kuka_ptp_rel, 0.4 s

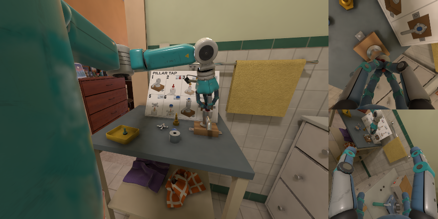R joints 34 74 26 106 -56 86 -114, 382 -350 473, 42 82 -40, 91 -41 11, 126, tips 0 -73 123, 72 0 123, 0 72 123, -72 0 123. L joints 54 61 -46 103 -119 85 98, 537 331 127, 36 6 -93, 58 76 27, 3, tips 0 8 122, 8 0 123, 0 -8 123, -8 0 122. Torso joints 451. Head 55 19. Camera 130 76 266, 55 77 -33, 81 -58 0

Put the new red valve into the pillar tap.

R: PTP_REL {A1 -0.05, A2 0.03, A3 0.12, A4 0.12, A5 0.04, A6 -0.02, A7 0.10}
L: PTP_REL {A1 3.44, A2 -3.83, A3 -1.19, A4 -9.93, A5 6.17, A6 4.48, A7 -5.72}
L: GRIP(0.0)
